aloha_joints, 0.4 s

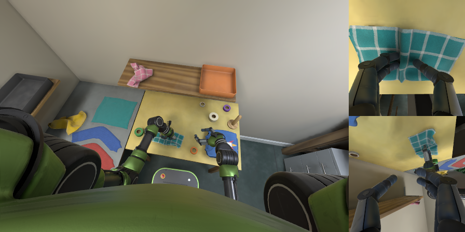R joints -4 -37 125 6 -29 -126, 382 -112 199, 43 63 -65, -82 57 0, 41, tips 0 -29 145, 12 28 146, -12 28 146. L joints -10 -6 86 40 -82 84, 391 93 16, 0 1 -100, -17 -99 -1, 27, tips 0 21 143, 12 -23 145, -12 -23 145. Torso joints 751. Base. Camera 94 8 957, 45 6 -89, 13 -99 0
[-0.183, -0.112, 1.509, 0.699, -1.425, 1.470, 0.22, 0.000, 0.021, 0.143, 0.012, -0.023, 0.145, -0.012, -0.023, 0.145, -0.068, -0.642, 2.190, 0.111, -0.502, -2.199, 0.32, 0.000, -0.029, 0.145, 0.012, 0.028, 0.146, -0.012, 0.028, 0.146, 0.751, 0.000, 0.000, 0.000]

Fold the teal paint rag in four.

[-0.182, -0.109, 1.497, 0.703, -1.420, 1.463, 0.34, 0.000, 0.032, 0.146, 0.012, -0.030, 0.147, -0.012, -0.030, 0.147, -0.068, -0.641, 2.189, 0.110, -0.503, -2.198, 0.33, 0.000, -0.029, 0.145, 0.012, 0.028, 0.146, -0.012, 0.029, 0.146, 0.750, 0.000, 0.000, 0.001]
